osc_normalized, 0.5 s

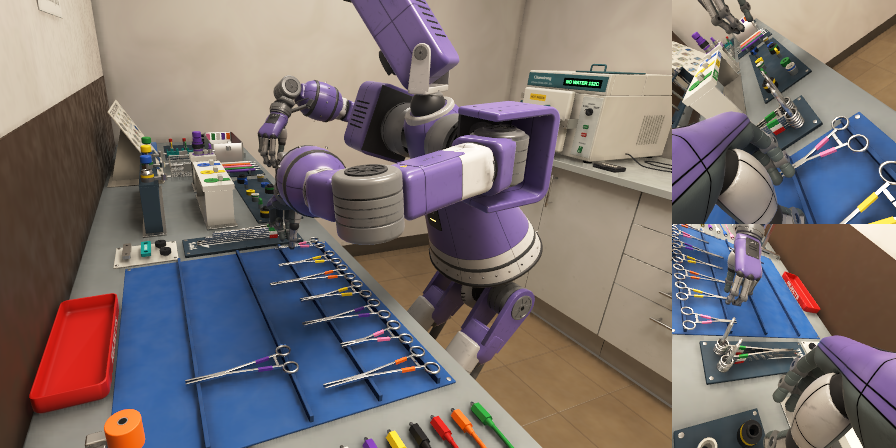R 299 -436 167, 0 0 -100, 71 70 0, 28, tips 15 25 125, 24 68 125, 6 68 125, -10 40 66. L 359 -111 61, -1 -1 -100, -1 100 -1, 31, tips 15 -24 125, 24 -70 126, 7 -70 125, -10 -40 66. Base. Camera 620 762 462, -37 -85 -37, -92 39 3

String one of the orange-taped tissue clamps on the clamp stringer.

[0.000, 0.000, 0.000, 0.000, 0.000, 0.000, 0.41, 0.000, 0.000, 0.000, 0.000, 0.000, 0.000, 0.000, 0.000, 0.000, 0.000, 0.000, 0.000, -0.146, 0.594, -0.080, 0.013, -0.005, -0.008, 0.34, 0.000, 0.000, 0.000, 0.000, 0.000, 0.000, 0.000, 0.000, 0.000, 0.000, 0.000, 0.000, 0.000, 0.000, 0.000]
